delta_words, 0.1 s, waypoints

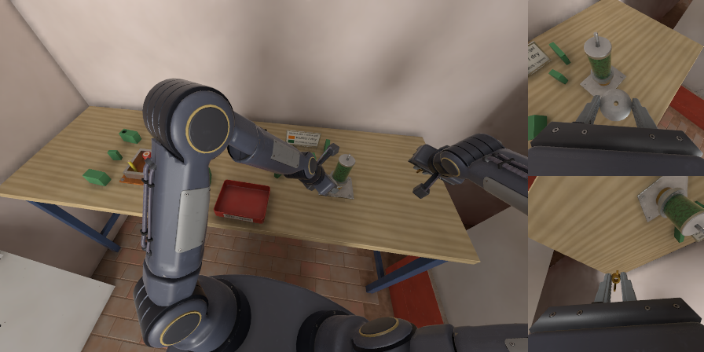R 460 469 393, 31 79 53, -78 -11 62, 16. L 215 568 413, 58 76 31, 46 1 -89, 57. Base. Camera 723, 0 79 61, 100 0 0

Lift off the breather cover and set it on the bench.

R right 0 close 16 L left 3 down 50 near 3 ccw 1 close 4 B500500500
